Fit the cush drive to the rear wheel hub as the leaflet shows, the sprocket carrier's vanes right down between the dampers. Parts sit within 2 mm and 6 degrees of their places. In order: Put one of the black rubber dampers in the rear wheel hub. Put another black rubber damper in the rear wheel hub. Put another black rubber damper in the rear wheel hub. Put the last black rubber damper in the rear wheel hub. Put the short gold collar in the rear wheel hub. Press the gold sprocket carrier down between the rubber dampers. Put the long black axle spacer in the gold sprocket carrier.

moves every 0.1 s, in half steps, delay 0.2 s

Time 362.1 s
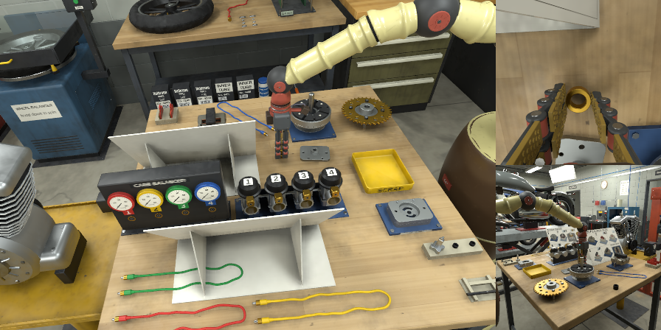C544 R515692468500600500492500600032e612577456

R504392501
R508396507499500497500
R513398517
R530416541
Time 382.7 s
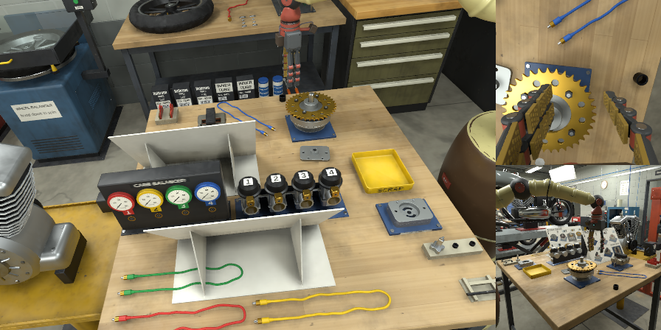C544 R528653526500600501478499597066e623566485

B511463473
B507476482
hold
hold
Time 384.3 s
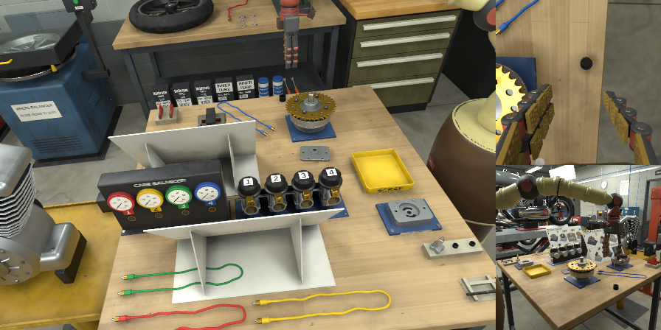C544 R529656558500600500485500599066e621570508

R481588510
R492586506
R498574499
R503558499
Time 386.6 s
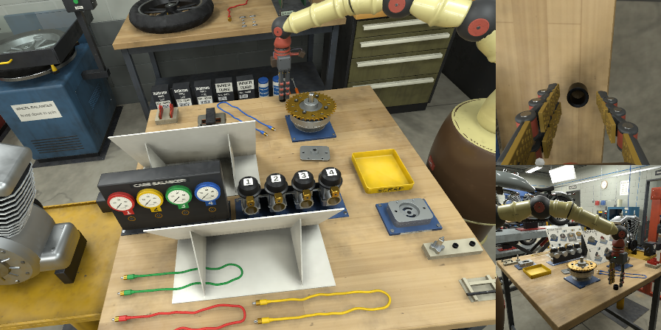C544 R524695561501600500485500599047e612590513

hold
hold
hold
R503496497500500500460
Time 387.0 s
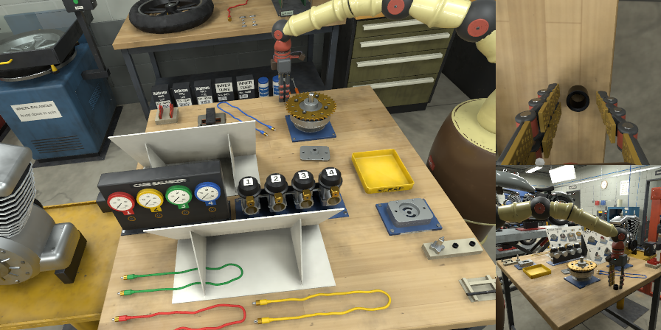C544 R524696561500600500485500599047e612591514

R503496497500500500460
R501496496500500500460
hold
R503496499500500500460
R503496499500500500462
hold
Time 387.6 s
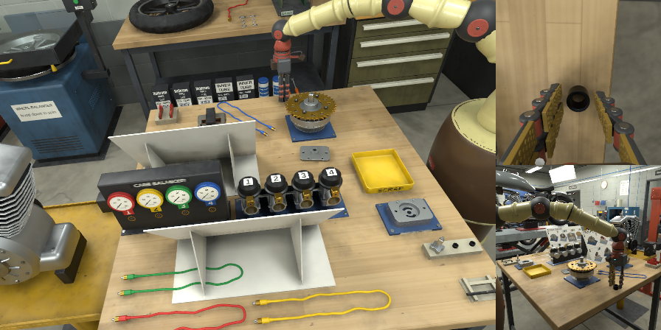C544 R524696561500600500485500599034e612591514

hold
hold
R503496497
hold
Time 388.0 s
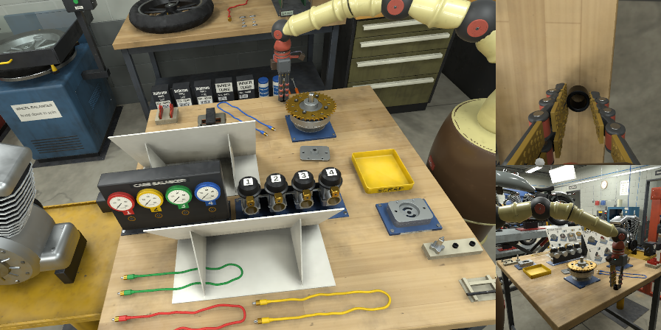C544 R524696561501600500485500599028e612591514

hold
R503476497
R503450497
R501418496
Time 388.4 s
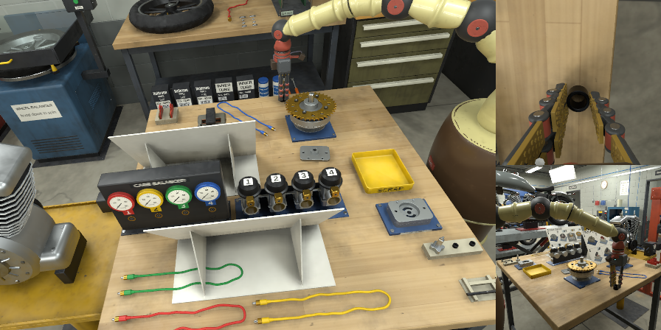C544 R524695561501600500485500599028e612590514

R503398497
R503388497
R503388497500500500500
R507392486
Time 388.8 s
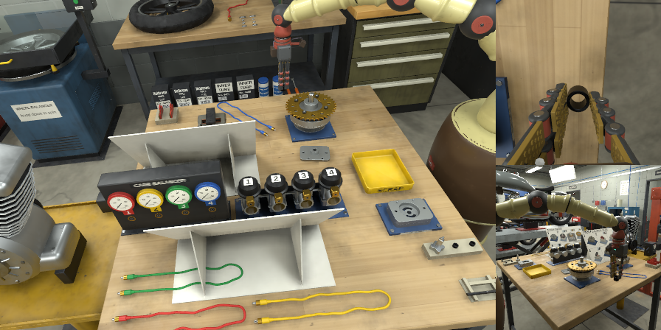C544 R524676561500600500485500599028e615582512

R512396472
R526418446
R537444422
R545468406
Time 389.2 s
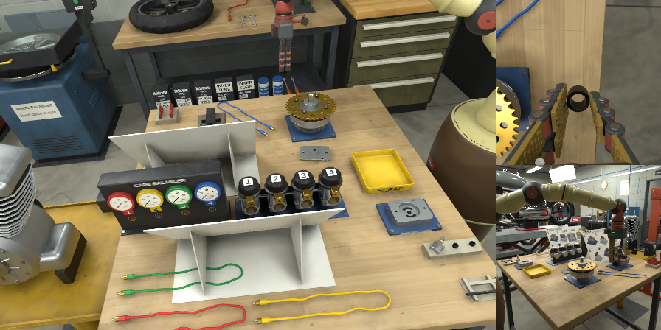C544 R527657556500600500485500599028e620570507

R545484399
R547496400
R544498401
R544498401
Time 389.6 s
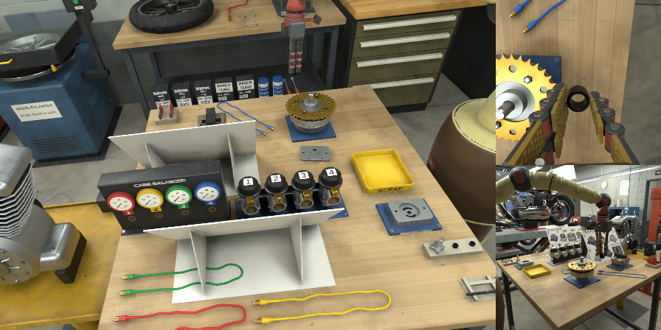C544 R536653536500600501485499599028e630555495

R543496405
R538496418
R532496435
R522496457
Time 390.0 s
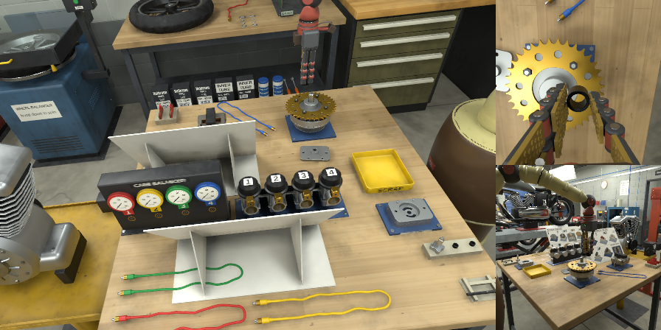C544 R544653516500600501485499599028e639546485

R515496476
R508496490
hold
hold
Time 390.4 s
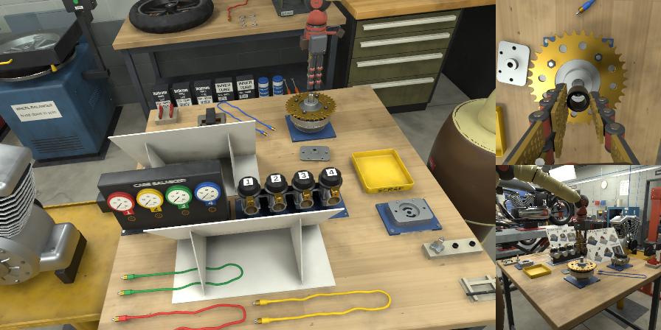C544 R547653509500600501485500599028e641544482

R502496501
hold
hold
hold
R501498503
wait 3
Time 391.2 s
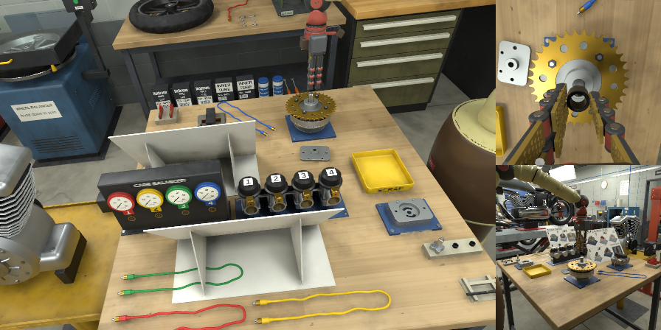C544 R547653510500600500485500599028e641544482

R504502499
R504510501
R504514501
R502514501
R502516501
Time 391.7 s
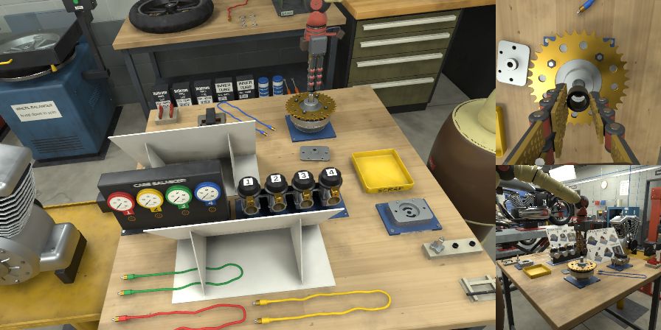C544 R547655510500600500485500599028e641545482

R504516501
R504518501
R502520501
R503524499
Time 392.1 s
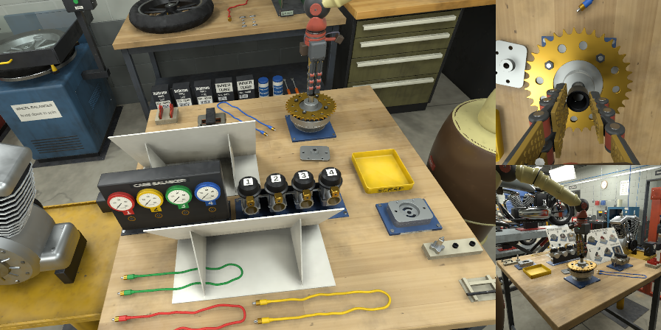C544 R547659510500600500485500599028e639546483

R503522499
R502516501
R502508501
R504502501
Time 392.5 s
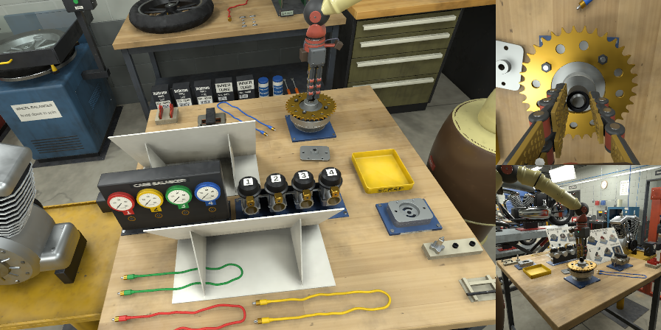C544 R547665510500600500485500599028e638548483

hold
hold
hold
R503496499500500500540
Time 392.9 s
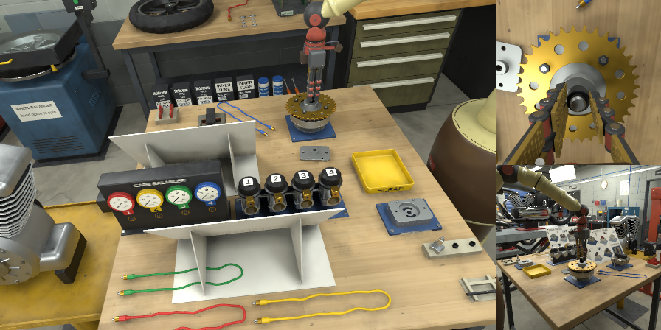C544 R547666510500600500485500599028e637548483

R503496499500500500540
R502496501500500500540
R502496501500500500540
R502498501500500500540
R503498499500500500540
R502498501500500500540
R504496501500500500535
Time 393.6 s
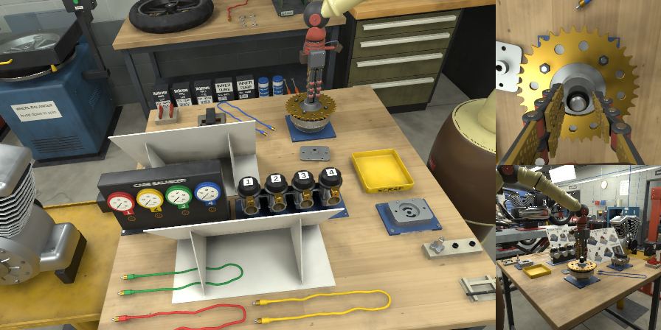C544 R547666510500600500485500599046e637548483

hold
hold
hold
hold
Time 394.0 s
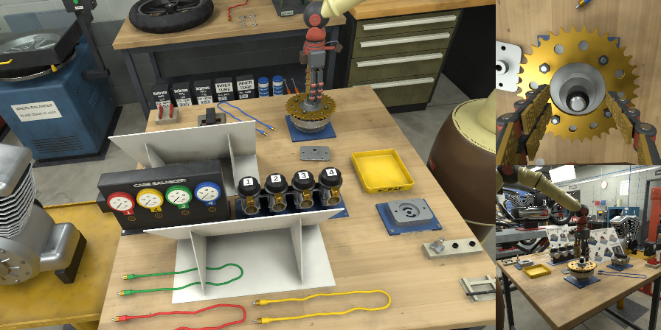C544 R547666510501600500485500599081e637548483

R503488499
R503470499
R503444499
R502420501
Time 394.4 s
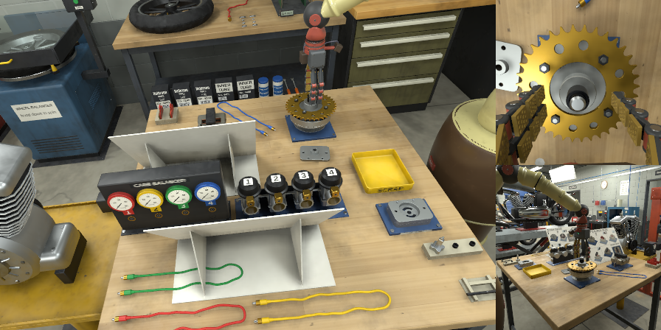C544 R547665510501600500485500599085e638547483

R509404499
R518400496
R536408489
R557420484
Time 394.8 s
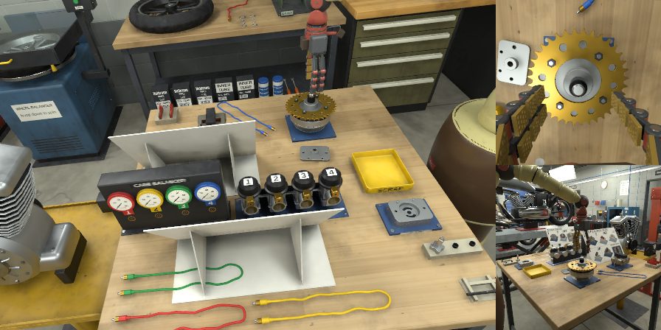C544 R548648510500600500485500599085e645541481

R571434481
R580452478
R578468479
R567478484
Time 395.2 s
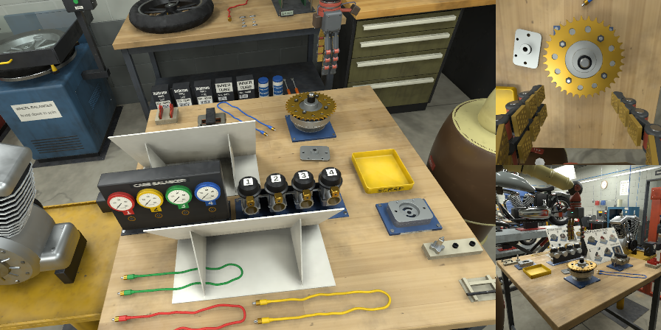C544 R560633506500600501485499599085e660533477

R549484488
R532490493
R518494496
hold
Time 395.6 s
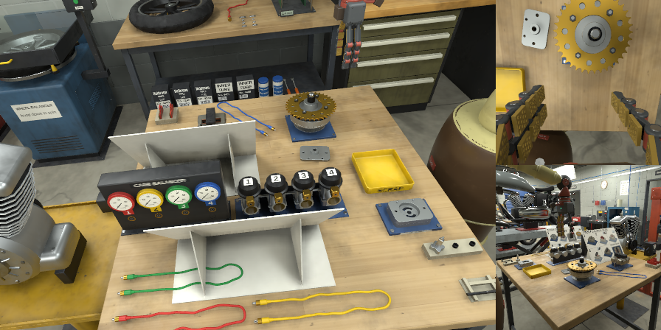C544 R572628503500600501485499599085e670529474

hold
hold
hold
hold
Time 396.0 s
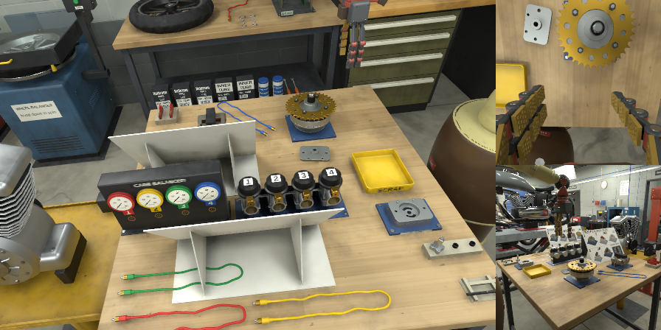C544 R574628502500600500485500599085e670529474

hold
hold
hold
hold
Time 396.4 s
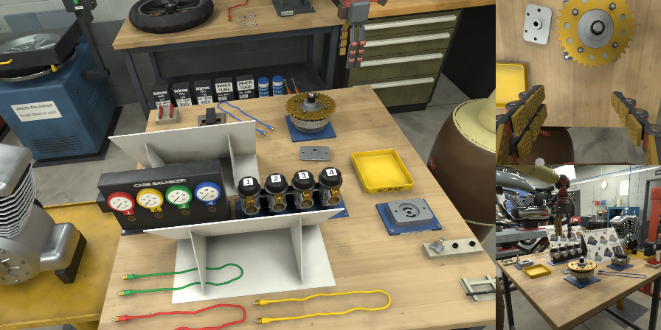C544 R574628502501600500485500599085e670529474

hold
hold
hold
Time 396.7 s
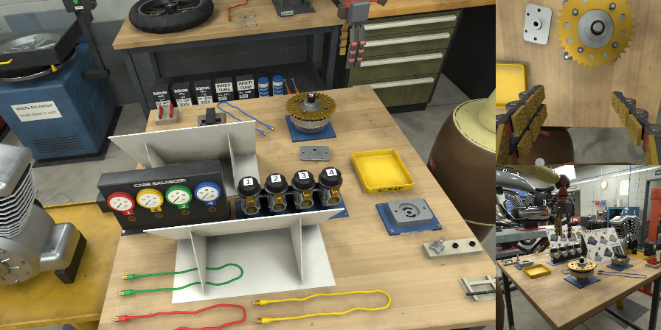C544 R574628502501600500485500599085e670529474

hold
hold
hold
hold
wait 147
done
